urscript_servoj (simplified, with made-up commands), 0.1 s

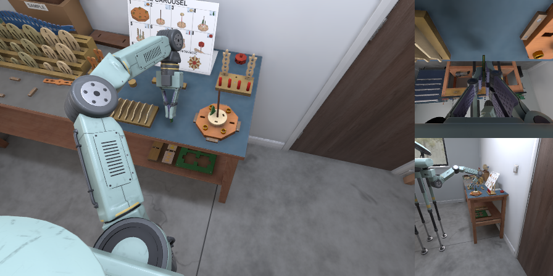R joints -42 117 121 68 35 114 -19, 679 115 923, -66 -12 -74, 10 -99 7, 4. Torso joints 610. Base. Camera 253 -129 1541, 50 12 -86, 24 -97 0
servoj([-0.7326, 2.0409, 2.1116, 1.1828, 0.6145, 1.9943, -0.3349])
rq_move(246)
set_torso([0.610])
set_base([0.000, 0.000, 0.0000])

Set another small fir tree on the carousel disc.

servoj([-0.7764, 2.0474, 2.0799, 1.2205, 0.5543, 1.9629, -0.4420])
rq_move(255)
set_torso([0.608])
